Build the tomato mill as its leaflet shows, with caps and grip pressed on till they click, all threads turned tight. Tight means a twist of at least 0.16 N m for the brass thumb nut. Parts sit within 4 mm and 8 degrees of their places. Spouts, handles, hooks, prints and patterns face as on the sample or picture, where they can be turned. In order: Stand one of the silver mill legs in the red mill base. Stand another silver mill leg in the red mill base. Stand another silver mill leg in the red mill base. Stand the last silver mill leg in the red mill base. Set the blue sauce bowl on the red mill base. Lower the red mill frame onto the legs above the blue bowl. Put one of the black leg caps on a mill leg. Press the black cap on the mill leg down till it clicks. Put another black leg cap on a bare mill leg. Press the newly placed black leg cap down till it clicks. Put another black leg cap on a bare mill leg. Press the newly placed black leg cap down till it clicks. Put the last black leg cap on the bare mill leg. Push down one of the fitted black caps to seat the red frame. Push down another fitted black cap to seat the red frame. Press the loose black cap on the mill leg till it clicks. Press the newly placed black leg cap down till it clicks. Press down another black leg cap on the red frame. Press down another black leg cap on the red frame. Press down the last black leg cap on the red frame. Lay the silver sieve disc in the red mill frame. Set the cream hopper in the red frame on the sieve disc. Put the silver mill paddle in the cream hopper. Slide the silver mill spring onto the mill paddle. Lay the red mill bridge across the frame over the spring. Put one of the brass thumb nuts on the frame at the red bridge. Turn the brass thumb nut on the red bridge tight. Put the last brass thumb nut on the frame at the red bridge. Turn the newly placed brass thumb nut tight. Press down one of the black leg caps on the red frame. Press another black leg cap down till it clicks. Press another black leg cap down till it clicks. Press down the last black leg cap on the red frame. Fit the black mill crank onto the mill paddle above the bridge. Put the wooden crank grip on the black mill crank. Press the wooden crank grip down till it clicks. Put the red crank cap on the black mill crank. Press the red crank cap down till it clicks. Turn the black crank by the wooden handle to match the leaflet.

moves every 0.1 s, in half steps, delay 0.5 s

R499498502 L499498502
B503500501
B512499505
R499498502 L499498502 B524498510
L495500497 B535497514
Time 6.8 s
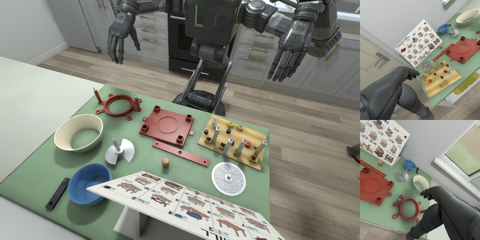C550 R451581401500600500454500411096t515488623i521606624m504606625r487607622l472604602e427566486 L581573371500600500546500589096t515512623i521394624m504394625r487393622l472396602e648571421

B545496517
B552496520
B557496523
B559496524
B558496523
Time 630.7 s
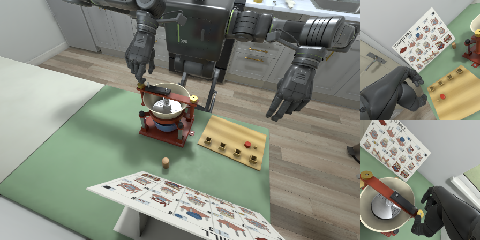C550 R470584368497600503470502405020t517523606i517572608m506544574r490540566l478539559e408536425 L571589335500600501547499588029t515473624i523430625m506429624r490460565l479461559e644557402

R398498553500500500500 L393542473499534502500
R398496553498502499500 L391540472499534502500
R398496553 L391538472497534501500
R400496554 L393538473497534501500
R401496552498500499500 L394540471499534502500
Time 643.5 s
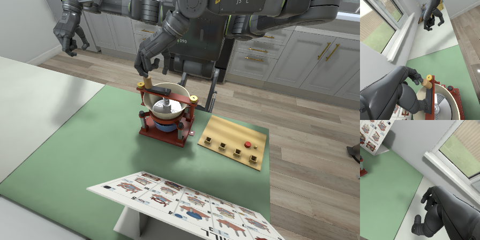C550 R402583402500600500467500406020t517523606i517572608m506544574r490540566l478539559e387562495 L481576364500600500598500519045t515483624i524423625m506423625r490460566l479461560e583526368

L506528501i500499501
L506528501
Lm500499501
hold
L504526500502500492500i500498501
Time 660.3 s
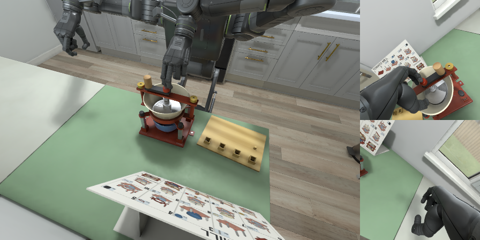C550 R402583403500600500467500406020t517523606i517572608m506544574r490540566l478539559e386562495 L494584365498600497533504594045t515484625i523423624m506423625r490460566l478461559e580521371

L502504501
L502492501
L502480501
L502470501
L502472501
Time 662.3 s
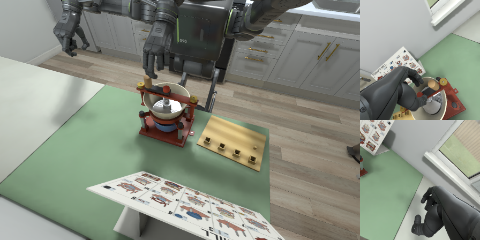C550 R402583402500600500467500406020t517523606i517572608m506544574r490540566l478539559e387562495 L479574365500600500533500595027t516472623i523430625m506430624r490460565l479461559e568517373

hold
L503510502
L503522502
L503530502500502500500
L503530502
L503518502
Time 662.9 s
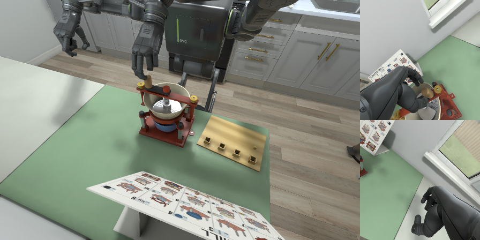C550 R402583402500600500467500405020t517523606i517572608m506544574r490540566l478539559e386562495 L473576364500600500532500595037t514479624i524428625m506428625r490460566l479461560e560517374

L503506502
hold
hold
Lt501495500i500503500m500505500
hold
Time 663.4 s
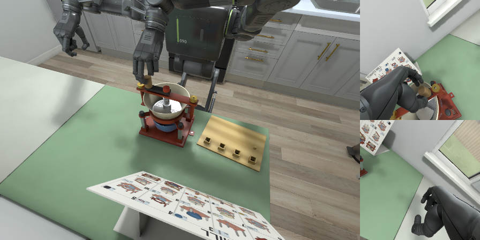C550 R402583402500600500467500406020t517523606i517572608m506544574r490540566l478539559e386562495 L473581365500600500533500594037t514479624i524428625m506428625r490460566l479461560e559519373

hold
Lt500496500i500503500m500505500
Lt500497500i500503500m500505500
Lt500497500m500505500
Lt500497500i500503500m500505500
Lt500501500i500503501m500499500
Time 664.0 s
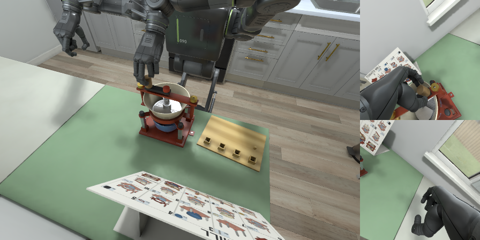C550 R402583402500600500467500406020t517523606i517572608m506544574r490540566l478539559e386562495 L474582365500600500533500594031t515476624i524430625m506431625r490460566l479461560e559520372

Li500503501m500499500
Li500504500
Li500506500
Li500506500
Lt500499500i500501500m500501500
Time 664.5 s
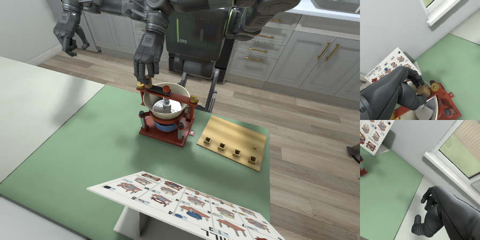C550 R402583402500600500467500406020t517523606i517572608m506544574r490540566l478539559e386562495 L474582365500600500533500594023t515472624i524433625m506436626r490460566l479461560e559520372

Lt500493499i499501499m500503499r500500499l500500499
Lt501492499m500504499r500500497l500500497
Lt501492499i499503499m500504499
L503498502500502500500i499505499r500500497
L504498505500508500500t500492498i499506498m500504498r500500497l501499498
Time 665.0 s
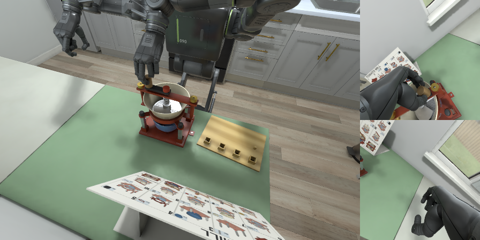C550 R402583402500600500467500406020t517523606i517572608m506544574r490540566l478539559e386562495 L474582365500600500533500594022t515474624i524439626m506435626r490460566l479461560e559520372

L508498510499518502500l501499498
L510498515499528502500r500500497l501499498
L512498519500534500500i500504499r500500497l500500498e533506492
L515498521500538500500e536508491
L517498522500540500500t501492498r500499498l500500498e541510490
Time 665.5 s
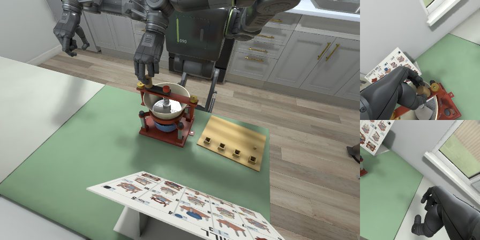C550 R402583402500600500467500406020t517523606i517572608m506544574r490540566l478539559e386562495 L474582365500600500533500594019t515472624i524438626m506437625r490460563l479461557e559520372

L518498520500542500500e542516488
L519500519500542500500e542520488
L520498517500542500500r499499499l500499499e542522488
L520498517500542500500e542524488
L521498515500542500500e542526488
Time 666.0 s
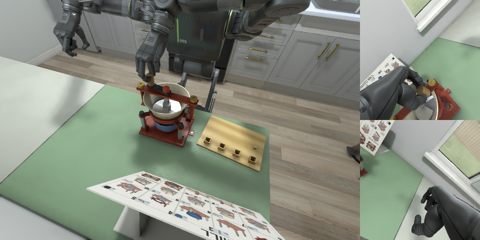C550 R402583402500600500467500405020t517523606i517572608m506544574r490540566l478539559e386562495 L475582368500600500554500584019t515472624i524438625m507437625r491460559l479460554e566521370

L524500514500542500500e540524491
L525498513500542500500
L526498511500542500500
L525498508500542500500
L526498507500542500500
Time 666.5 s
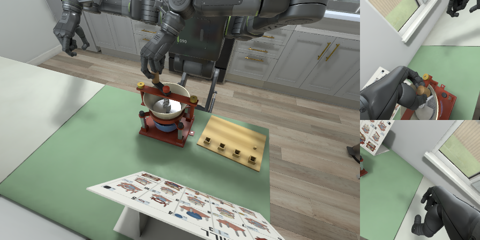C550 R402583402500600500467500405020t517523606i517572608m506544574r490540566l478539559e386562495 L479582372500600499579501561019t515472624i524438626m507437625r490458557l479459552e576526368

L525498506500540500500
L521498503500534500500
L517498503500524500500
hold
L502498501500498500500
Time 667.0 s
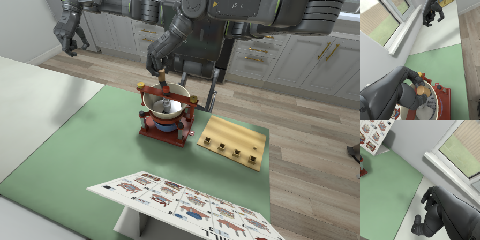C550 R402583402500600500467500406020t517523606i517572608m506544574r490540566l478539559e387562495 L485582375500600499595500530019t515472624i524438626m507437625r490458557l478459552e586532366

L495498501500490500500
L491498499500484500500
L491498499500482500500
L493498500500482500500e492480505
L497498501500488500500
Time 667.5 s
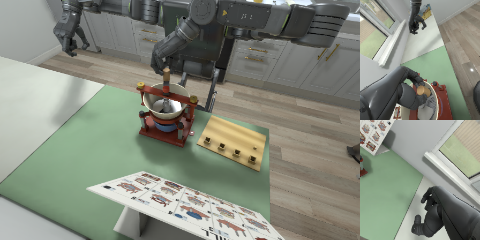C550 R402583402500600500467500406020t517523606i517572608m506544574r490540566l478539559e387562495 L489582376500600499600501506019t515472624i524438626m507437625r490458557l478459552e591538364

L499498502
hold
hold
hold
Lt500496499i499502499m500502500
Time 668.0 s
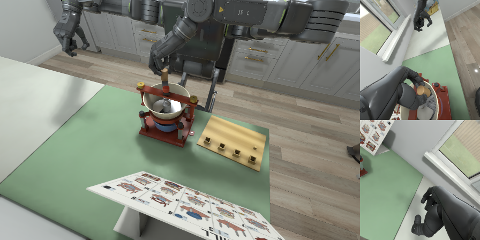C550 R402583402500600500467500406020t517523606i517572608m506544574r490540566l478539559e387562495 L487582375500600500598500518019t515472624i524438626m507437625r490458557l478459552e588536365

Lt500501500i500501500m500501500
Li500499500m500499500
Lt500501500i500498500m500498500
Lt500502500i500497500m500497500
Lt500503500i500497500m500497500
Lt500507500i500490500m500492500r500501502l500501502
Lt500505500i500492500r500503503l500501504
Lt500503500r500501506l500501503
Ll501502503
Lr500500503l501501503
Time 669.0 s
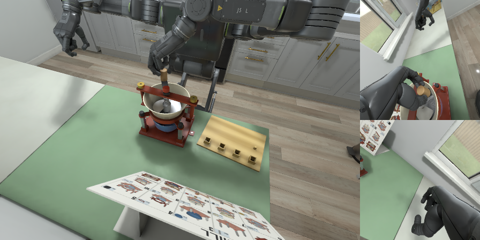C550 R402583402500600500467500406020t517523606i517572608m506544574r490540566l478539559e387562495 L486582376500600500598500520023t515474624i524436626m507435625r490458557l478459552e588535365

Lr500500502l501501503
L502490501r500500502
L502476501r500500502l500500502
L502464501
L503460502r500500501
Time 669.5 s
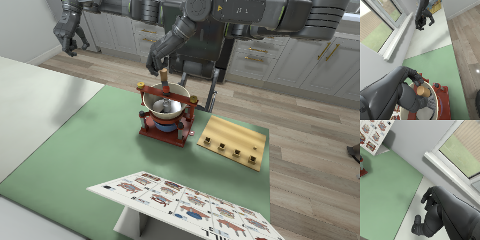C550 R402583402500600500467500406020t517523606i517572608m506544574r490540566l478539559e387562495 L486582376500600500598500520037t515480624i524427626m507428625r490460562l478460556e588535365

L503468502
hold
hold
hold
L515492498
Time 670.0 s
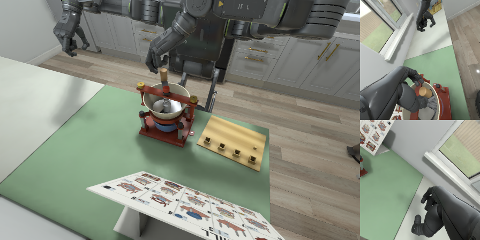C550 R402583402500600500467500406020t517523606i517572608m506544574r490540566l478539559e387562495 L486578375500600500598500520037t515480624i524427626m507427625r490460565l478461559e588533366

L531486495
L558474488e555502514
L578468484e574504521
L596464481e588512528
L606468480e594520533
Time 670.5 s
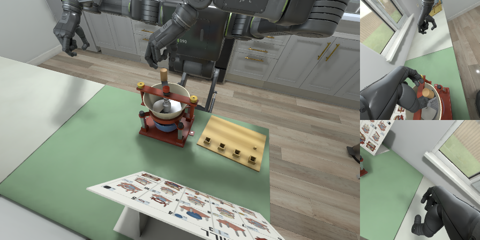C550 R402583402500600500467500406020t517523606i517572608m506544574r490540566l478539559e387562495 L486574375500600500598500520037t515480624i524427626m507427625r490460566l478461559e588532366

L609476477
L612482476
L612490476
L612496476
L612498476
